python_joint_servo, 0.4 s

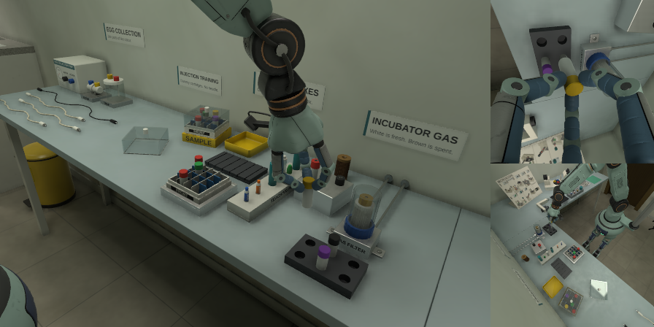R joints 33 19 105 10 29 -11, 456 -302 172, 29 -19 -94, 83 -44 35, 17, tips 0 -16 146, 15 8 146, -15 8 146. Torso joints 247. Base. Camera -2 -529 469, 68 56 -47, 65 -76 4
arm.servo_j([0.578, 0.331, 1.826, 0.172, 0.502, -0.200])
arm.gripper.move(0.017)
arm.move_thumb(0.000, -0.016, 0.146)
arm.move_index(0.015, 0.008, 0.146)
arm.move_middle(-0.015, 0.008, 0.146)
torso.move(0.247)
base.move(0.000, 0.000, 0.000)

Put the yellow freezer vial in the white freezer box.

arm.servo_j([0.396, 0.253, 1.925, 0.125, 0.474, -0.174])
arm.gripper.move(0.002)
arm.move_thumb(0.000, -0.009, 0.143)
arm.move_index(0.005, 0.002, 0.141)
arm.move_middle(-0.005, 0.003, 0.141)
